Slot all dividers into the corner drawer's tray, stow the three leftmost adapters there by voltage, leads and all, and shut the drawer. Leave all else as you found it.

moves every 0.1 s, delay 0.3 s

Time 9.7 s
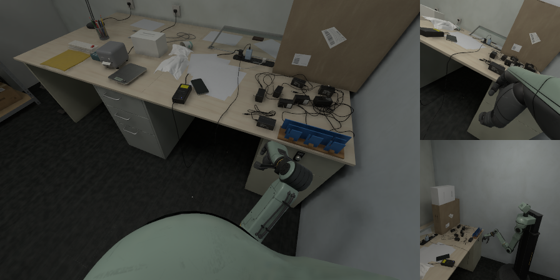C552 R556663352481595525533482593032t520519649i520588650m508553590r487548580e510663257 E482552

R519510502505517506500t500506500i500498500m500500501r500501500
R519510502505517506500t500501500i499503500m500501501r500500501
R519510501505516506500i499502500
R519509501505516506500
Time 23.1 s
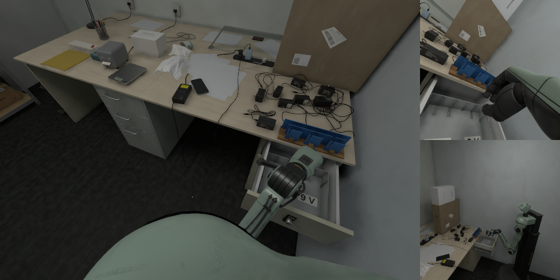C552 R587649337535590524568458560015t520539649i531573650m508573649r486548580e504664252 E482552

R504493531489490490500
R504494531488489490500
R505495531488489490500
R505495532489490491500
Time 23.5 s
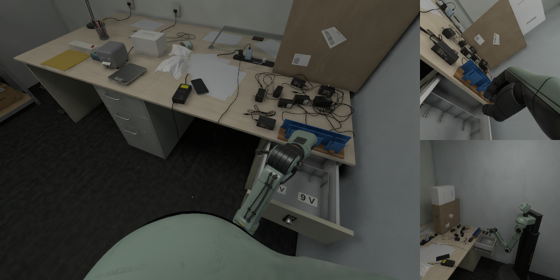C552 R590645350546588514552461576015t520539648i531573650m508573649r486548580e512661264 E482552

R505496534491491492500
R505498535492492493500
R505501534495495495500
R505502530498498498500
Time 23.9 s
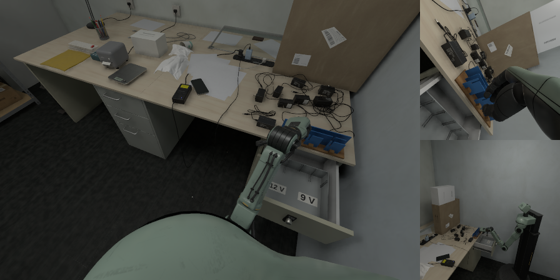C552 R593643366558581505531472591015t520539648i531573650m508573649r486548580e517657276 E482552

R504502522499499499500
R502502513
R501501506
hold
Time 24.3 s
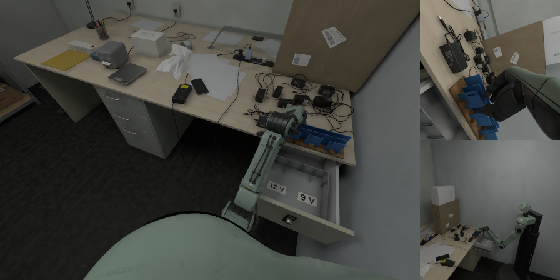C552 R595643380562578502524478595015t520539648i531573650m508573649r486548580e520651286 E482552

R500500500
hold
hold
hold
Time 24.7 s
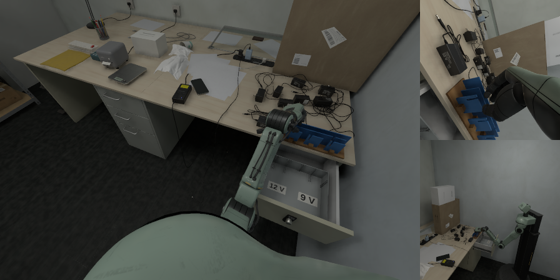C552 R596643382563578502524478595015t520539648i531573650m508573649r486548580e521650289 E482552

hold
R503511500
R505521500
R503522500
R501517500t500501500i500497499m500499500
R500509500t500504500i500494499m500496500
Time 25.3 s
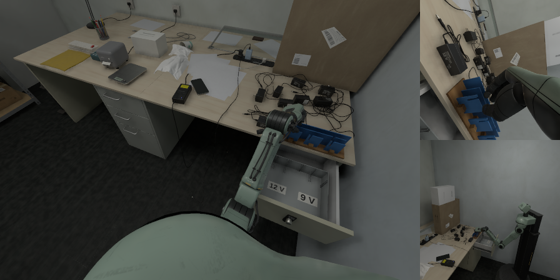C552 R597645382563578503524478595015t520539648i531573650m508573649r486548580e521651288 E482552

R501502501i500494500
Rt500504500m500496500
R500500500t500504500i500496500m500496500
Rt500504500i500495500m500496500
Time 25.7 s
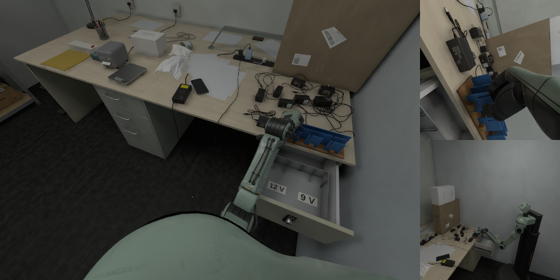C552 R597653383563578503524478594012t520540649i531570650m508572649r486548580e520652285 E482552

Rt500504500m500496500
R500500500499501500500t500499500i499500500m500495500
R500499501496503501500t500503499i499497499m500499500
R501496502494505503500t500509497i498495498m500498498r500501498
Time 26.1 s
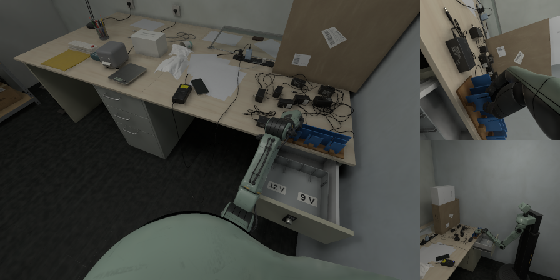C552 R598652383563578503524478594003t520544649i531566650m508568649r486548580e520652285 E482552

R501491503493506504500t501513496i499493498m500498498r500500496
R501486502492506503500t501511497i499495498
R500483501495504502500t501511497i499494498r500500496
R499482499t501509497r500500497
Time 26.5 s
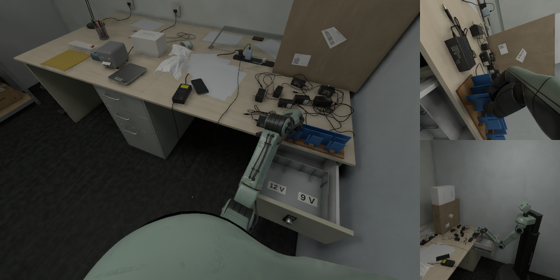C552 R598652383561579496528483594001t520545649i531564650m508566650r486548579e521650289 E482552

R495487489t501508497i499495498r500500497
R491494480500498500500r500501497
R490500478500493500500t501509497m499497498r500501497
R491503481499489500500t501511497m499496498r500501497
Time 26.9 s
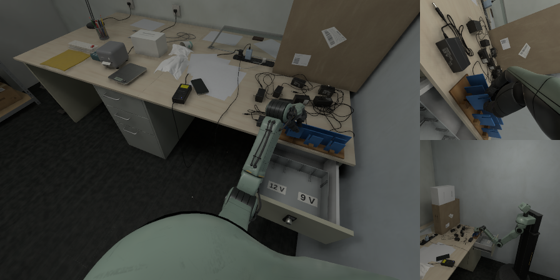C552 R598645383558580487534491593000t519546649i531564650m509566649r486549574e523645296 E482552

R492505485499486500500t502512496i498495498r500501497
R494507488500483500500t502513496i498494498m500495498
R495507490500482500500t502512496r500501498
R495507491500482500500r500502498
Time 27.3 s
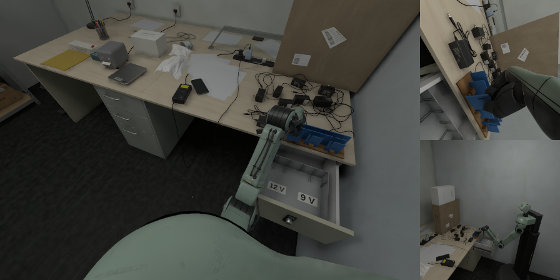C552 R594644375559580492525491596000t519546648i531563650m508566649r486549571e522650289 E482552

R495508492500482501500
R496508492500482501500
R496508492500482500500
R496508492500481500500
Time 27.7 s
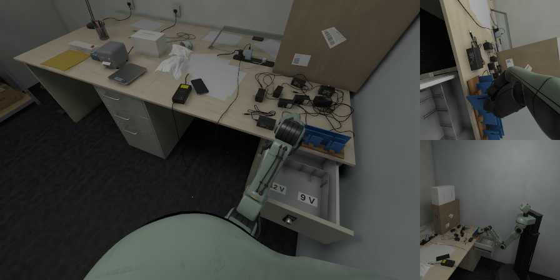C552 R591647371560580508498491600000t519546648i531564650m509566649r486551568e522654280 E482552

R497508493500481501500
R497508493500482501500
R497508493499482501500
R497508493499482501500
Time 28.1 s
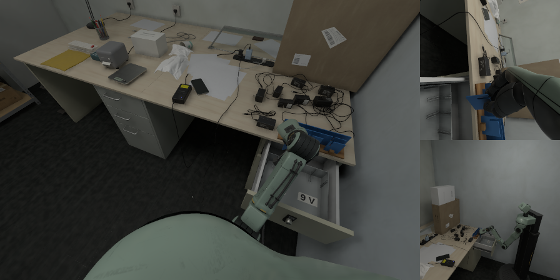C552 R588651368555580524470491595000t519546648i531564650m509566649r486552567e524656274 E482552

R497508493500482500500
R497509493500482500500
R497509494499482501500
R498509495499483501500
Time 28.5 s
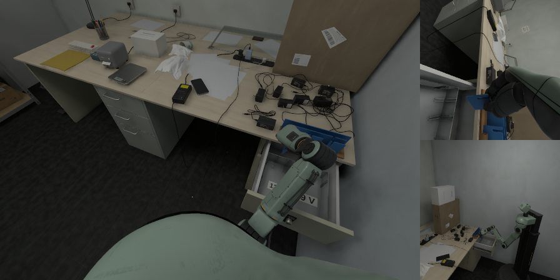C552 R586654365546580538445492583000t519546648i531564650m509566649r486552567e528655272 E482552

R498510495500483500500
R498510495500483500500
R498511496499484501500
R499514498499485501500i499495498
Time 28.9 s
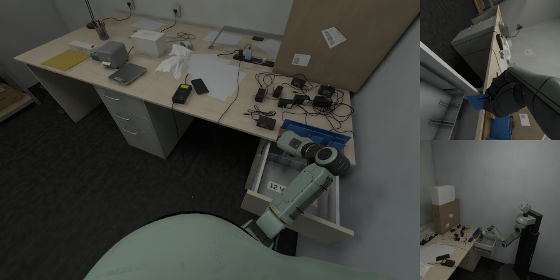C552 R584658363534580549424492565000t519546648i531564650m509566649r486552567e532653272 E482552

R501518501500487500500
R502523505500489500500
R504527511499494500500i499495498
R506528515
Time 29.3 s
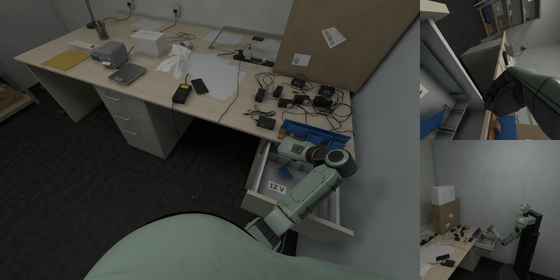C552 R583663362520580556410492544000t520551647i530562650m508563648r486552567e537651273 E482552

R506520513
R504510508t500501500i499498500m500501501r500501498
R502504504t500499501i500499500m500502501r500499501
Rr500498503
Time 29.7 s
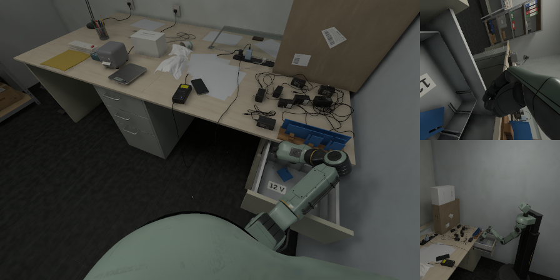C552 R585675366514581558406491534000t520551647i531561649m508563648r486552567e540648276 E482552

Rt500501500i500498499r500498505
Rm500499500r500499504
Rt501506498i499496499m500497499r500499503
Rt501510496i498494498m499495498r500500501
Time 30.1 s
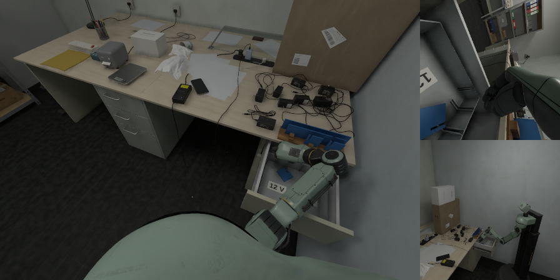C552 R586678368514581557406492534000t519549648i531562650m508564649r486551568e541647278 E482552

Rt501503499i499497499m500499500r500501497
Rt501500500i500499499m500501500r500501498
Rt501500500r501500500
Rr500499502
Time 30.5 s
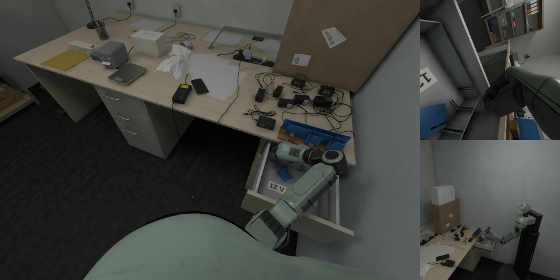C552 R586678368514581557407492535000t519551647i530561650m508563649r486550572e541647278 E482552

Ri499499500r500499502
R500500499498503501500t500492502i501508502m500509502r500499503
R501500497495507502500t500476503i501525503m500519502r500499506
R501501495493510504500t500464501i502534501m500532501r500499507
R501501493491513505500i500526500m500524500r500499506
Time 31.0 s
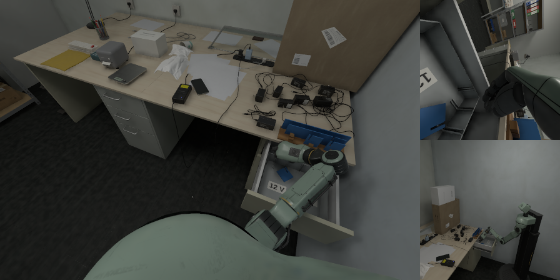C552 R586678368514581557407492535000t519550648i531562650m508564649r486550571e541647278 E482552

R502501493490514505500t500482498i498515498m500518499
R502501493490514504500t500493499i498508498
R503501493491514504500
R503501493492514504500
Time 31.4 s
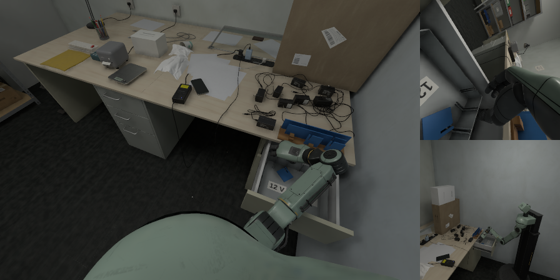C552 R587679366517587546413491549055t519518650i532593652m508593650r486548579e539648277 E482552

R502501493492514504500
R502501493492515504500
R502502492492516504500
R503502493493516504500
